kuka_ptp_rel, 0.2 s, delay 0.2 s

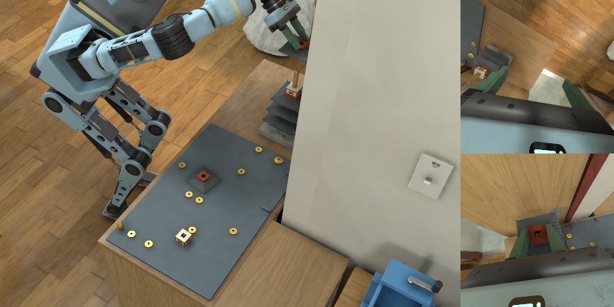R joints 153 7 -97 65 -107 87 74, 694 -64 1135, 70 -23 -68, -31 -95 0, 35. L joints 151 22 -84 64 108 -115 48, 566 162 1130, 0 0 -100, 0 100 0, 110. Torso joints 316. Base. Camera 854 -1401 2143, -17 64 -75, 96 29 2

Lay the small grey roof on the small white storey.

R: PTP_REL {A1 -2.23, A2 1.09, A3 -1.21, A4 3.57, A5 -2.06, A6 -1.10, A7 3.45}
R: GRIP(26.4)
L: PTP_REL {A1 0.03, A2 0.04, A3 0.02, A4 0.11, A5 0.03, A6 0.00, A7 0.09}
